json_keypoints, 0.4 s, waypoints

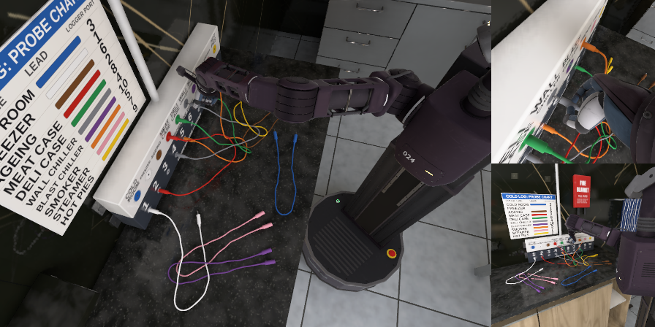R 451 -580 156, 55 -7 -83, -72 -53 -44, 2, tips 15 28 90, 15 47 92, 6 38 53, -9 36 47, -19 36 43. Base. Camera 700 36 903, -28 -41 -87, -79 61 -3
{"arm": {"points": [384.3, -572.1, 256.0, 458.7, -574.5, 161.3, 443.0, -586.0, 151.7], "thumb": [15.4, 28.0, 90.0], "index": [15.4, 47.1, 91.8], "middle": [5.7, 37.7, 52.7], "ring": [-8.9, 35.8, 47.0], "little": [-18.7, 35.6, 42.8]}, "base": [0.0, 0.0, 0.000]}

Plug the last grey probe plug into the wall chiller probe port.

{"arm": {"points": [388.0, -576.3, 256.1, 462.0, -579.2, 161.2, 447.5, -589.8, 152.3], "thumb": [16.4, 34.7, 87.0], "index": [16.3, 40.9, 88.5], "middle": [5.7, 37.4, 52.9], "ring": [-9.1, 35.9, 46.9], "little": [-18.3, 35.6, 42.8]}}
